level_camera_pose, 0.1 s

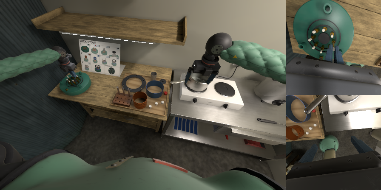R 306 432 424, 0 100 0, 100 0 -9, 110. L -578 621 674, 0 100 0, 97 0 -23, 7. Base. Camera 1556, 0 80 60, 100 0 0
R576608356500600500600500491110 L355655418500600500597500477007 B500500500

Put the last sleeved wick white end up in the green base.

L355656418500600500597500477000
